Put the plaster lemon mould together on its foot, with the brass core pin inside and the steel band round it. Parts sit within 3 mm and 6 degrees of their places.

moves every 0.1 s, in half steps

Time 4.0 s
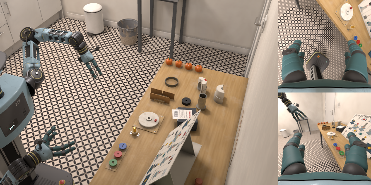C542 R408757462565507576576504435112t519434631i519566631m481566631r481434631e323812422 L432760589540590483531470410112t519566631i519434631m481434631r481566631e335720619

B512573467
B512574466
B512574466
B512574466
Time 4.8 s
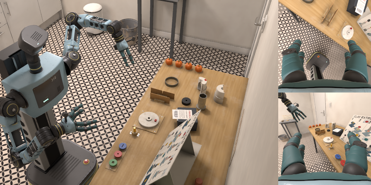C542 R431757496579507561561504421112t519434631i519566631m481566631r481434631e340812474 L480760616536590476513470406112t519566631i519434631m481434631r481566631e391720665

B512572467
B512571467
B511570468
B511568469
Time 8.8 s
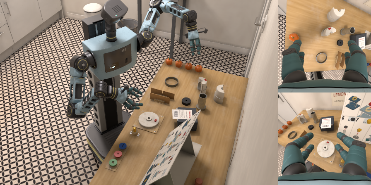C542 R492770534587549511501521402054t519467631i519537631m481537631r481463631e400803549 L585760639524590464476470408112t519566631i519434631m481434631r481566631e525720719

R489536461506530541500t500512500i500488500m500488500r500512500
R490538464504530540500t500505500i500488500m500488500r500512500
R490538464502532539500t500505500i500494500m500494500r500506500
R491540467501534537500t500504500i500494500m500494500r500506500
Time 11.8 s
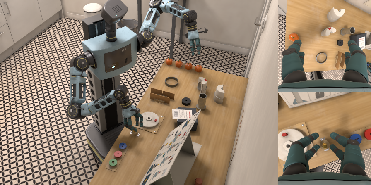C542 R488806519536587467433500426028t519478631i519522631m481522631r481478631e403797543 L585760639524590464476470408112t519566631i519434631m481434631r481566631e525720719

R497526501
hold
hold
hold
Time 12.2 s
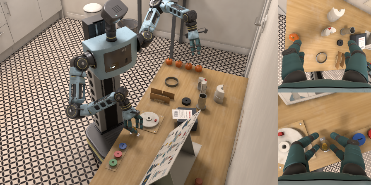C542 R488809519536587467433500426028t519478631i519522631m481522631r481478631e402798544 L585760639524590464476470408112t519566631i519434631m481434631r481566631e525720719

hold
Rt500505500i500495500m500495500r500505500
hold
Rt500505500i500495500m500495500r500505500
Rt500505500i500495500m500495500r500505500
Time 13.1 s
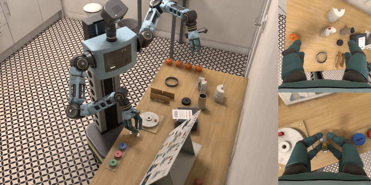C542 R488809519536587467433500426007t519489631i519512631m481514632r481486632e402798544 L585760639524590464476470408112t519566631i519434631m481434631r481566631e525720719

Rt500505500i500495500
Rt500505500i500495500m500500499r500500499
Rt500504500i500495500
Rt500502499i500496498m500494499r500507498
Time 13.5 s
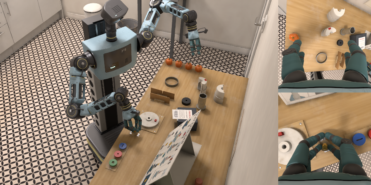C542 R488809519536587467433500426000t519494632i519508632m481515631r481486631e402798544 L585760639524590464476470408112t519566631i519434631m481434631r481566631e525720719

Rt500504497i500492496m500490497r500511496
Rt500502498i500496497m500495498r500507498
Ri500497498
hold
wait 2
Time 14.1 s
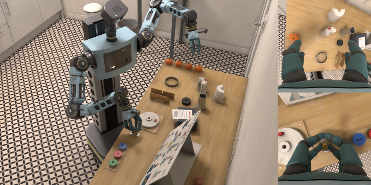C542 R488809519536587467433500426000t519494630i519507630m481514631r481488631e402798544 L585760639524590464476470408112t519566631i519434631m481434631r481566631e525720719

R497498501
R497492501r500505498
R497484501
R497476501
R497470501
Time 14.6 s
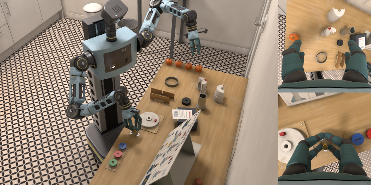C542 R488807519536587467433500426000t519494630i519507630m481514631r481488631e402798543 L585760639524590464476470408112t519566631i519434631m481434631r481566631e525720719

R498464499
R501462503
R511468515500496500500
R526478532500494500500
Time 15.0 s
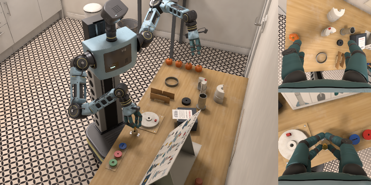C542 R489802520536587467434500425000t519494630i519507630m481514631r481488631e405797542 L585760639524590464476470408112t519566631i519434631m481434631r481566631e525720719

R550490560500490500500
R569496582500488500500
R582492598500488500500e585498514
R584486599501488498500e590492516
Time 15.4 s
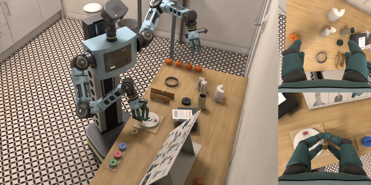C542 R500801533538587469438499421000t519494630i519507630m481514631r481488631e416797543 L585760639524590464476470408112t519566631i519434631m481434631r481566631e525720719

R569492582501490498500e573492516
R550502560501490498500
R528506534
R511504517
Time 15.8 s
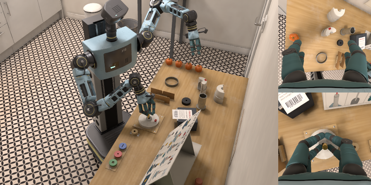C542 R509801542540587471442499419000t519494630i519507630m481514631r481488631e425796545 L585760639524590464476470408112t519566631i519434631m481434631r481566631e525720719

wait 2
Rt500501499
hold
R497504501
R497510501t500502499
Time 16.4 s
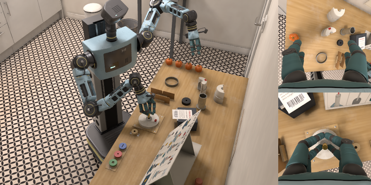C542 R509801543540587472442500418000t519493630i519507630m481514631r481488631e425796546 L585760639524590464476469408112t519566631i519434631m481434631r481566631e525720719

R497520501
R496526500
R496530500
R497532501
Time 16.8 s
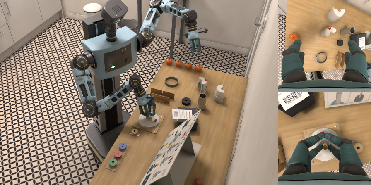C542 R509805543540587471442500418000t519493630i519507630m481514631r481488631e424798547 L585760639524590464476469408112t519566631i519434631m481434631r481566631e525720719

R497528501
hold
hold
hold
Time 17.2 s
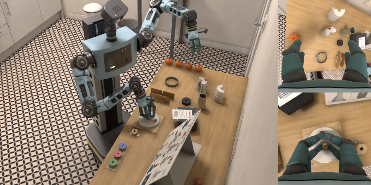C542 R509808543540587471442500418000t519493630i519507630m481514631r481488631e422799547 L585760639524590464476469408112t519566631i519434631m481434631r481566631e525720719

hold
Rt500501500i500498499m500496499r500505499
Rt500489504i500512504m500508503r500492503
Rt500468506i500538506m500533505r500466505
Rt500449502i500547503m500543502r500451501
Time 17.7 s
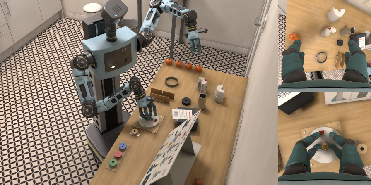C542 R509808543540587472442500418038t519473636i519527636m481531635r481470636e422799547 L585760639524590464476470408112t519566631i519434631m481434631r481566631e525720719

Rt500461499i500540499m500538498r500461498
Rt500473495i500531494m500527495r500472494
Rt500486496r500486496
Ri500510497
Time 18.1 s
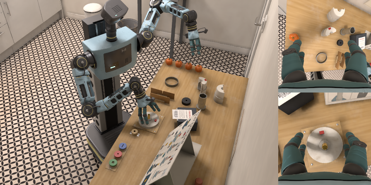C542 R509808543540587472442500418111t519436632i519563632m481564632r481436632e422799547 L585760639524590464476469408112t519566631i519434631m481434631r481566631e525720719

hold
R498496499 L498500499500502500500t500494500i500506500m500506500r500494500
R498474499i500501500m500501500 L500506494501510498500t500488500i500512500m500512500r500488500
R495452496 L504516484504518495500t500488500i500512500m500512500r500488500
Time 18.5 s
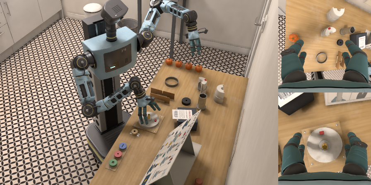C542 R509807543540587472442500418112t519434631i519566631m481566631r481434631e423799547 L585761638524590464474470408100t519557631i519442631m481442631r481558631e525721719

R482434469500496500500 L510528474505530491500t500489500i500511500m500511500r500489500
R467430440500490500500e486468465 L514538465506540490500t500489500i500511500m500511500r500489500
R448438411500488500500e460464454 L516542459507546488500t500489500i500511500m500511500r500489500
R436446398500488500500e434454444 L517544457507546488500t500489500i500511500m500511500r500489500
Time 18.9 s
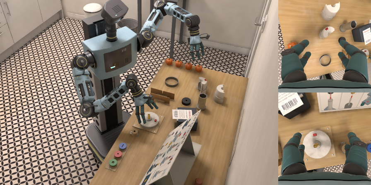C542 R504796533541587474446500416112t519434631i519566631m481566631r481434631e421795543 L588767633520590462453475415073t519544631i519454631m481454631r481546631e532723717

R425454396500488500500e423456449 L518544458506548485500t500490500i500511500m500511500r500489500
R419456398498490499500e419460460 L518544458506548485500t500496500i500504500m500504500r500496500
R414460400498490499500 L518544458504548484500t500496500i500504500m500504500r500496500
R411460403498492499500 L518544458504548484500i500504500m500504500r500496500
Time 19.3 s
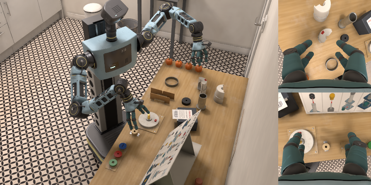C542 R491789517543587476452500413112t519434631i519566631m481566631r481434631e409788536 L591774626517590460430482431059t519536631i519461631m481461631r481538631e540727713

R405464407500492500500 L518544458504548484500t500488498i500518497m500518497r500482497
R400466410500492500500 L518544460504548484500t500496499i500506499m500506499r500494499
R396468415500492500500 L514544463504546484500t500502500i500499500m500499500r500501500
R392470418500490500500 L514544465504546484500
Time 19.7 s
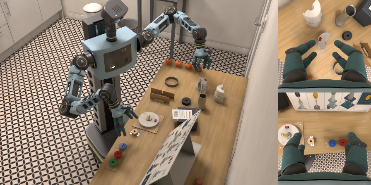C542 R476784502545587478456500410112t519434631i519566631m481566631r481434631e396785534 L594782619513590458413490452048t519533631i519468631m481468631r481532631e548732709

R388472424500490500500e413458498 L512544468502546484500
R386476430500490500500e409454503 L512542475501546485500
R382480435498490499500 L507536481501540487500
R383484442498490499500 L504530491500532489500i500499500m500499500r500501500
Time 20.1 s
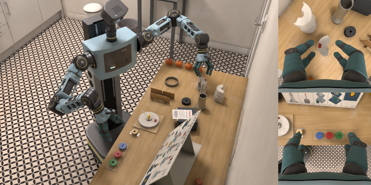C542 R457780491546587481462500408112t519434631i519566631m481566631r481434631e382778535 L596789615509589456403497474053t519535631i519466631m481466631r481534631e553737706

R400498455498490499500
R422510470499492502500 L500508500500510496500
R453512484499494502500
R477508493
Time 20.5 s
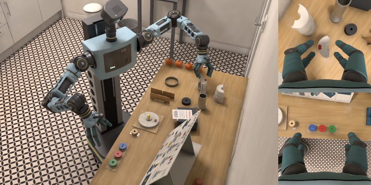C542 R445781485547587483466500406112t519434631i519566631m481566631r481434631e373776538 L596790614509589455402500481053t519535631i519465631m481465631r481535631e553738705

hold
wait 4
R499500502 L497498503
hold
hold
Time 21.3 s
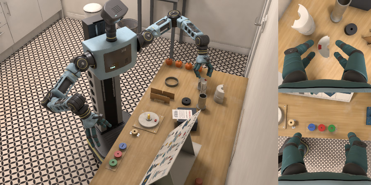C542 R445782485547587483466500406112t519434631i519566631m481566631r481434631e373776538 L596790614509589456402500481053t519535631i519465631m481465631r481535631e553738705

hold
hold
L499516502
L501536503
L501550503
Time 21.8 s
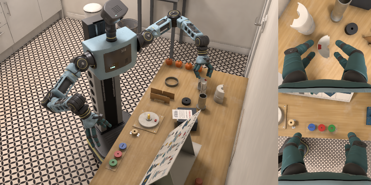C542 R445782485547587483466500406112t519434631i519566631m481566631r481434631e373776538 L596792614509589456402500481053t519535631i519465631m481465631r481535631e553738705

L501552503
L499548502
L497544503
L497530503
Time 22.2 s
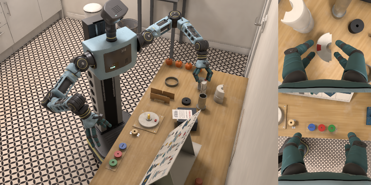C542 R445782485547587483466500406112t519434631i519566631m481566631r481434631e373776538 L596801615509589456402500481053t519535631i519465631m481465631r481535631e554739705

L497516501
hold
hold
L499500502
hold
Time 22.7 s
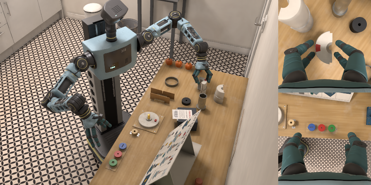C542 R445782485547587483466500406112t519434631i519566631m481566631r481434631e373776538 L596803615509589456402500481053t519535631i519465631m481465631r481535631e554739704

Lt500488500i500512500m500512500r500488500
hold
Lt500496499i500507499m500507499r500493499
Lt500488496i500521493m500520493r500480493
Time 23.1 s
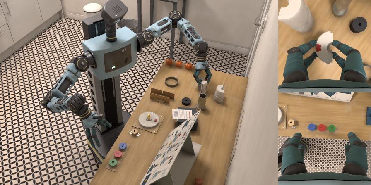C542 R445782485547587483466500406112t519434631i519566631m481566631r481434631e373776538 L596803615509589456402500481038t519526631i519473631m481475631r481526631e554739704

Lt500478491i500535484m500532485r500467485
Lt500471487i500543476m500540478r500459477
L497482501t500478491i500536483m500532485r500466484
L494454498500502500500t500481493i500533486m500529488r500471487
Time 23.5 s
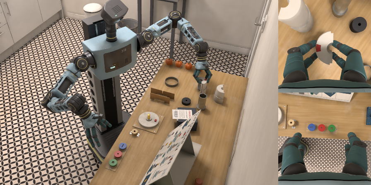C542 R445782485547587483466500406112t519434631i519566631m481566631r481434631e373776538 L596802615509589456402500481033t519524629i519474630m481477630r481523630e554739704

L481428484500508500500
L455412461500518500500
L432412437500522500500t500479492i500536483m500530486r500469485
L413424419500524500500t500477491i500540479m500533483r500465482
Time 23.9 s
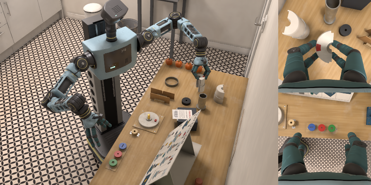C542 R445782485547587483466500406112t519434631i519566631m481566631r481434631e373776538 L589789608505589455401500489034t519524629i519474631m481480629r481523630e555740704

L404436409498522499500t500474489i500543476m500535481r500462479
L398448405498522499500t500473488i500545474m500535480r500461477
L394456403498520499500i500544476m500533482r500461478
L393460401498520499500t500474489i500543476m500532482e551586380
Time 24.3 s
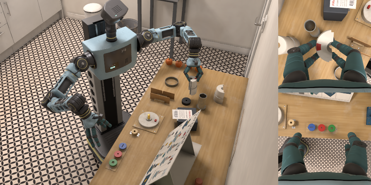C542 R445782485547587483466500406112t519434631i519566631m481566631r481434631e373776538 L573781592500589455400500501034t518524629i519473631m481481629r481523630e563751693

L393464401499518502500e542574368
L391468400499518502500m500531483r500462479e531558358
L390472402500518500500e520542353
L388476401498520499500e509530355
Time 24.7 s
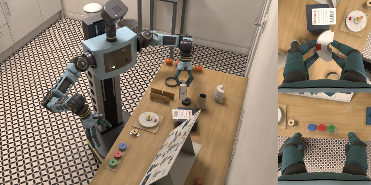C542 R445782485547587483466500406112t519434631i519566631m481566631r481434631e373776538 L556777576495590456401500511034t518524629i519473631m481481629r481523630e569762670

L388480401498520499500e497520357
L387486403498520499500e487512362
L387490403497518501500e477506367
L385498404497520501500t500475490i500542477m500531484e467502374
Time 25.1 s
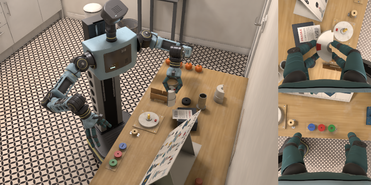C542 R445782485547587483466500406112t519434631i519566631m481566631r481434631e373776538 L538774560490590457402500522034t518524629i519474631m481481629r481523630e568764647

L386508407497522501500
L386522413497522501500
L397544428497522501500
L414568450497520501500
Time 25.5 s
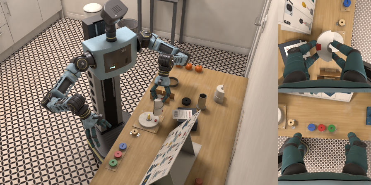C542 R445782485547587483466500406112t519434631i519566631m481566631r481434631e372776539 L519779545485590458406500534034t518524629i519474631m481481629r481523630e561765629

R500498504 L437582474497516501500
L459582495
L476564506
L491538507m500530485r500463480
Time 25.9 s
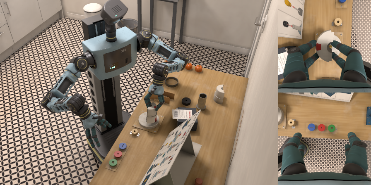C542 R445782485547587483466500406112t519434631i519566631m481566631r481434631e372776539 L513791543483589458408500539034t518524629i519474631m481481629r481523630e558771627

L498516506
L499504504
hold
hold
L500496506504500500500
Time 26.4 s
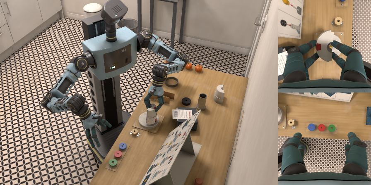C542 R445782485547587483466500406112t519434631i519566631m481566631r481434631e372776539 L512793543483589458408500539034t518524629i519474631m481481629r481523630e558772628

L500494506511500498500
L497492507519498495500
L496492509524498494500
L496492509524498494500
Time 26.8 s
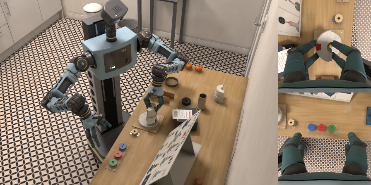C542 R445782485547587483466500406112t519434631i519566631m481566631r481434631e372776539 L512792544485593465407500538034t518524629i519474631m481481629r481523630e557770624

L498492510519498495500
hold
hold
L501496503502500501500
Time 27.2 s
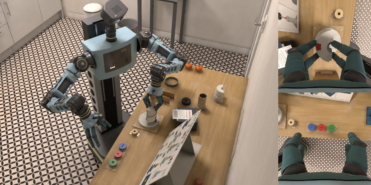C542 R445782485547587483466500406112t519434631i519566631m481566631r481434631e372776539 L512791545488596473407499537034t518524629i519474631m481481629r481523630e555768621

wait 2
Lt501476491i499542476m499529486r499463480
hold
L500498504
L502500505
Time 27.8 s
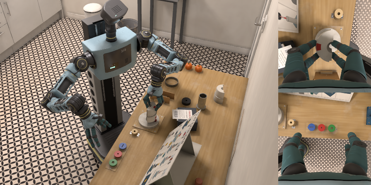C542 R445782485547587483466500406112t519434631i519566631m481566631r481434631e372776539 L512791545487596474407498537034t519524629i519473631m481481629r481523630e555768621

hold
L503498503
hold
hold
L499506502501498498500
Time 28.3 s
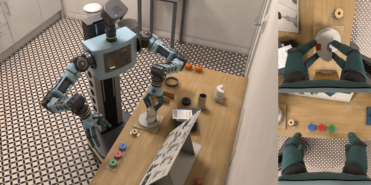C542 R445782485547587483466500406112t519434631i519566631m481566631r481434631e372776539 L512792545487596474407498537034t519524629i519473631m481481629r481523630e555768621

L497516501501498496500
L497524501
L499526502
L501518503
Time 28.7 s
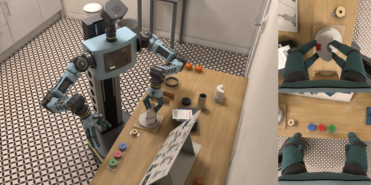C542 R445782485547587483466500406112t519434631i519566631m481566631r481434631e372776539 L512795545489596475407499536034t519524629i519473631m481481629r481523630e554769621

hold
hold
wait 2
L499500502t500487496i500524491m500515494r500480492
Lt499500500i500500501m500501500r500501500
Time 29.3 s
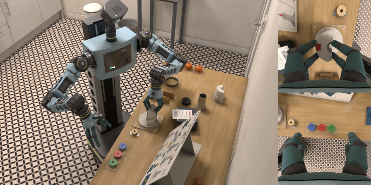C542 R445782485547587483466500406112t519434631i519566631m481566631r481434631e372776539 L512796545489596474407499536035t519524629i519473631m481480629r481523630e555770621

Lt500502500i500498500m500498500r500502500
Lt500504500i500496500m500496500r500504500
Lt500509501i500493500m500488501r500509501
Lt500510501i500492499m500486501r500510500
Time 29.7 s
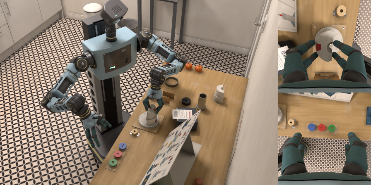C542 R445782485547587483466500406112t519434631i519566631m481566631r481434631e372776539 L512796545489596475407499536048t518531630i519467631m481473630r481530631e554770621

Lt500506501i500496500m500489501r500507501
Lm500495501
L500484504
L501456503e502474490
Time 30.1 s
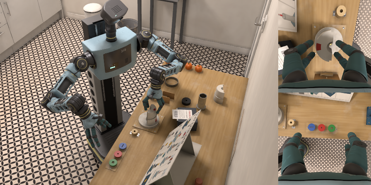C542 R445782485547587483466500406112t519434631i519566631m481566631r481434631e372776539 L512795545489596475407499536055t518535631i519464631m481465631r481535631e554770621

L510426506502498501500
L527402513504496500500
L556404528507494498500e522430509
L589424543510492497500e541428539
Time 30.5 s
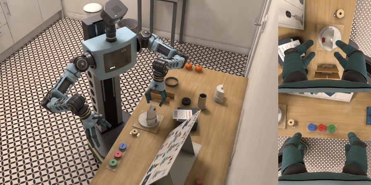C542 R445782485547587483466500406112t519434631i519566631m481566631r481434631e372776538 L517781547490597477406499534054t518535631i519464631m481465631r481535631e556762620

L616452554511492498500e550438564
L631472559511492498500e548458574
L635486561510492497500
L634496563510494497500
